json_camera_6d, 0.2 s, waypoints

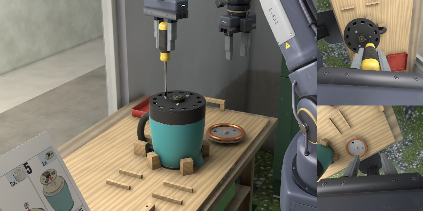R 236 -157 1436, 2 93 38, 81 -24 54, 50. L 18 -157 1220, 0 93 36, -73 -24 63, 29. Base. Camera 652, -2 -93 -38
{"right": {"position": [0.236, -0.157, 1.436], "rotation": [-0.586, -0.295, 0.755, 0.810, -0.235, 0.537], "gripper": 0.050}, "left": {"position": [0.018, -0.157, 1.220], "rotation": [-0.681, 0.269, -0.681, -0.733, -0.245, 0.635], "gripper": 0.029}, "base": [0.000, 0.000, 0.000]}

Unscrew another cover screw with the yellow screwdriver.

{"right": {"position": [0.236, -0.157, 1.437], "rotation": [-0.586, -0.294, 0.755, 0.810, -0.235, 0.537], "gripper": 0.050}, "left": {"position": [0.018, -0.153, 1.222], "rotation": [-0.232, 0.353, -0.907, -0.972, -0.062, 0.225], "gripper": 0.000}, "base": [0.000, 0.000, 0.000]}
